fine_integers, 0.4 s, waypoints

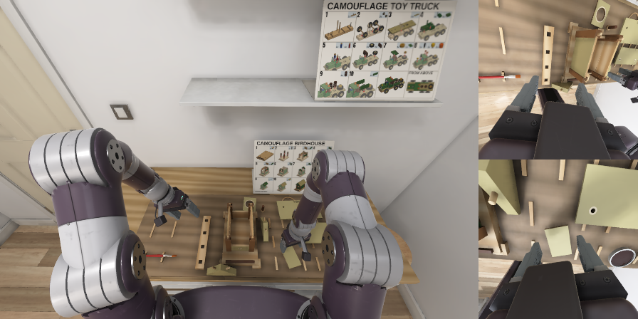R 344 -209 71, 0 0 -100, 29 -96 0, 69. L 385 202 241, 6 -35 -94, -6 -94 35, 73. Base. Camera 25 2 864, 73 1 -69, 2 -100 0
34367,-20888,7125,31074,4617,-1,6876,38453,20221,24119,27841,-621,1020,7284,0,0,0

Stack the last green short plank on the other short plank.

34232,-20734,4431,31076,4622,-7,6876,37951,14611,24412,26278,-562,1242,3285,65,99,12
